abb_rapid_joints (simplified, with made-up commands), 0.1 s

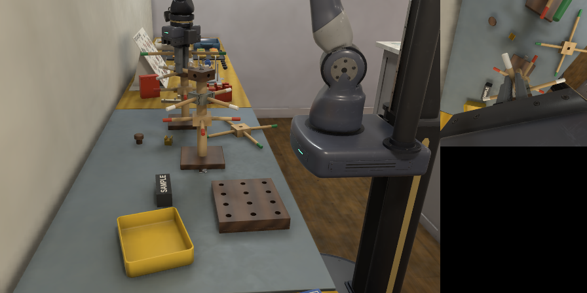R joints 16 27 84 -1 67 -150, 491 -125 1072, 3 -3 -100, -70 -71 0, 9. Torso joints 550. Base. Camera 462 1009 1323, -7 -91 -40, -100 7 1
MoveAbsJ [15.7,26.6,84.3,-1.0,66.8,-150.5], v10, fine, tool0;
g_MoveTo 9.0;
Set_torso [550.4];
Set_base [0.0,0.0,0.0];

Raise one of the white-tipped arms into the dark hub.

MoveAbsJ [15.7,26.6,84.4,-1.0,66.7,-150.5], v10, fine, tool0;
g_MoveTo 28.0;
Set_base [0.3,-0.2,0.0];
